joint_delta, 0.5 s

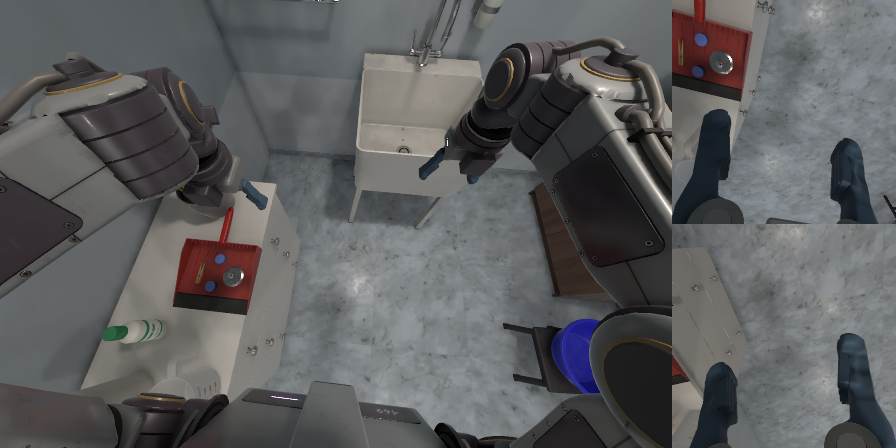R joints 149 -4 4 71 -7 -78 11, 468 -173 1240, 0 0 -100, 0 -100 0, 72. L joints 163 13 30 96 53 -66 -24, 374 192 1247, 0 0 -100, 0 -100 0, 72. Torso joints 567. Base. Camera 216 6 1584, 36 4 -93, 11 -99 0

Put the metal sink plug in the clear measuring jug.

R500500501501500501501500 L501501499501500500499500 B526427500
